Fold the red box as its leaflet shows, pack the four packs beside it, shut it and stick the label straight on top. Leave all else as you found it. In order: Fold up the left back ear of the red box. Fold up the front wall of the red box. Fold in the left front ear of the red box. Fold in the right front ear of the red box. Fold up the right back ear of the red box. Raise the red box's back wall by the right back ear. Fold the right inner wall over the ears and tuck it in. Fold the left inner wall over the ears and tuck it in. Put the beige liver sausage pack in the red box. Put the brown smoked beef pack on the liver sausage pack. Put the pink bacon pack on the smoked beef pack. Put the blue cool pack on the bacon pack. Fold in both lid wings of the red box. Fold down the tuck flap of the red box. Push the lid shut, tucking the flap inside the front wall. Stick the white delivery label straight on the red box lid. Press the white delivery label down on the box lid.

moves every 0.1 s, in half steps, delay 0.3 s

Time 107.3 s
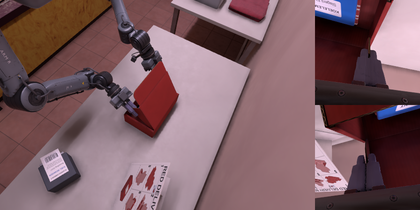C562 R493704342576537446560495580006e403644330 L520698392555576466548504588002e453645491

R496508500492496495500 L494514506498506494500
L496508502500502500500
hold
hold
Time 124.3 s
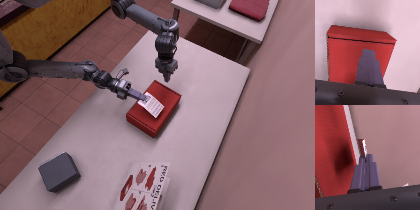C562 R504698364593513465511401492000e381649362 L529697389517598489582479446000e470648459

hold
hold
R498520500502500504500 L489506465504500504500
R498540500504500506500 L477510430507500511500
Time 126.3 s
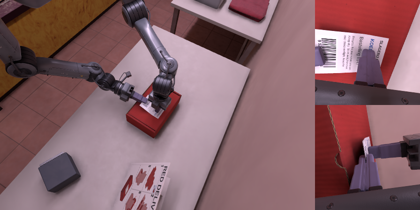C562 R503711364591522466519403488000e384649365 L518715355500600500583500445000e486636431

R498498502500498500510
R498496502500498500508
R498496502500500500512
R498494502
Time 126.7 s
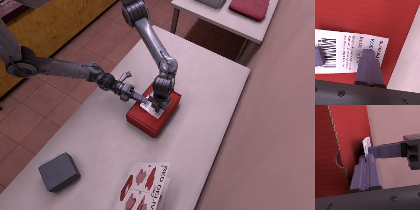C562 R503711364591522466519403488000e384650365 L518715355500600500584500445000e486637431

R494492504
R475492508
R461490513
R453490513e459496491
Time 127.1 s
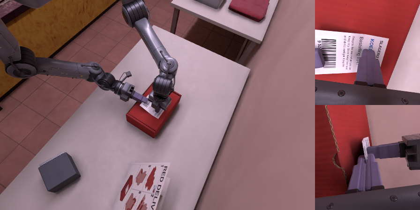C562 R503710364591522466519403488008e383649365 L518715355500600500583500445000e486637431

R451486506500500500514e457496485
R443480480
R437474459500500500515
R432470443
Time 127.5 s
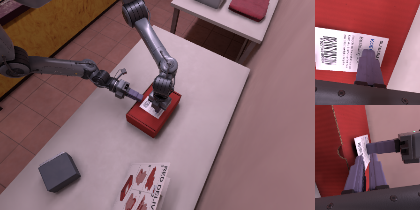C562 R495707367591522466519403488019e374649363 L518715355500600500583500445000e486637431

R432470441500500498516
R434470441e436470439
R434468441498500500516
R434470439
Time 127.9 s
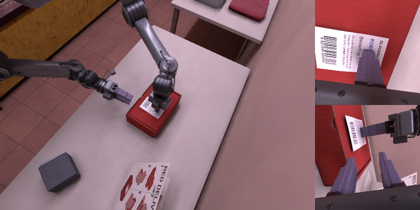C562 R481702358591523466520403487047e358644353 L518715355500600500583500445000e486637431

R438472443
R462482467500500498500
R489494489
hold
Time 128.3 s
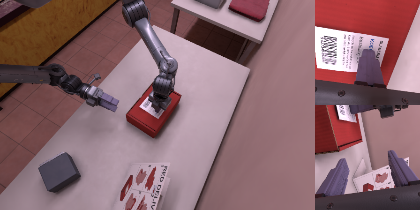C562 R466695344591523466520403488070e345636340 L518715355500600500583500445000e486637431

hold
L492492503
L485478509500500500515
L473478516500500500500
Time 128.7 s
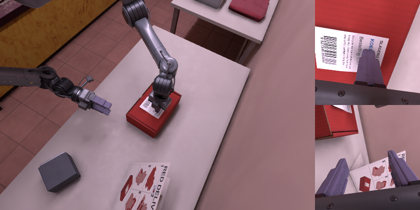C562 R463693342592522466519403488070e344635339 L518715355500600500584500445000e486637431

L464490525500500500529
L458500527
L460504527500500500513
L473512518
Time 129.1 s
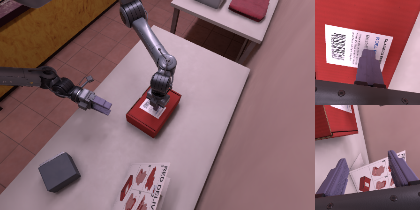C562 R463693342591522466519403488070e344635339 L513711357500600500584500445010e480641435

L487520507
L498522502
L502518500
L502510500
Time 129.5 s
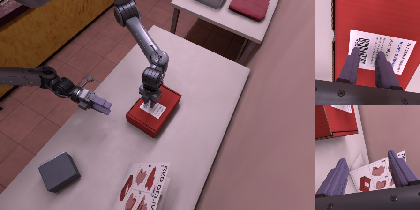C562 R463693342591522466519403488070e344635339 L506712362500600500583500445030e476643439

L500510502
hold
hold
hold
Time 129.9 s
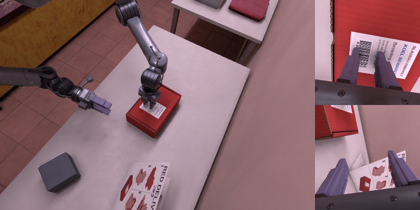C562 R463693342591522466519403488070e344635339 L506715362501600499583499445029e477643440

L500468502
L504432506502500502511
L522428528498500498500
L540446559496500494523
L552462584498500494500
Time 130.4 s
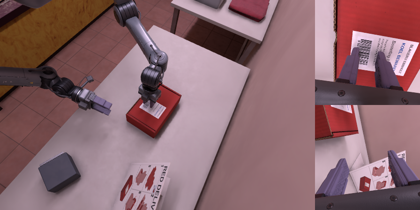C562 R463693342591522466519403488070e344635339 L507708363500600500583500445030e472644438

L558470589496500494537
L560472589495498492500e464512531
L559470593497498490540e468510530
L557470593497500492535e473504516
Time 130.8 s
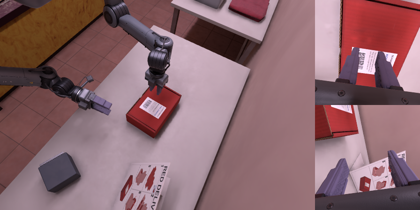C562 R463693342592522466519403488070e344635339 L515699376504600497583495445030e464646440

L554474582497500492500e479502512
L534484551e489504511
L511494519500500498500e496502506
hold
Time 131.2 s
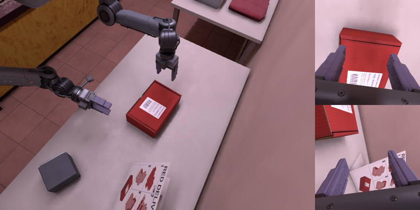C562 R463693342591522466519403488070e344635339 L529692397511599493583487446081e456648445

hold
hold
hold
hold
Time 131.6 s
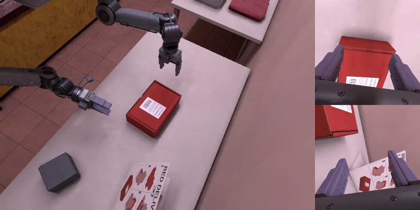C562 R463693342591522466519403488070e344635339 L531691400512599493583486446081e455648446

L502500498
hold
hold
hold
hold
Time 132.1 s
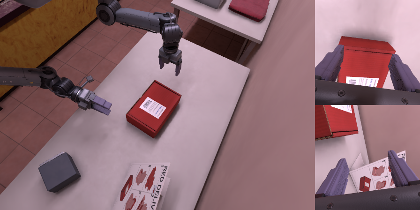C562 R463693342591522466519403488070e344635339 L531691400512599493583486446081e456648446

hold
hold
hold
hold
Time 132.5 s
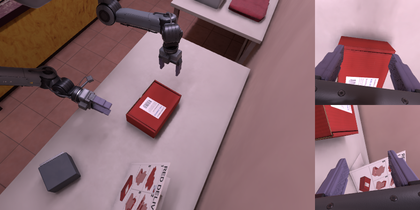C562 R463693342591522466519403488070e344635339 L531691400512599493583486446081e456648446

hold
hold
hold
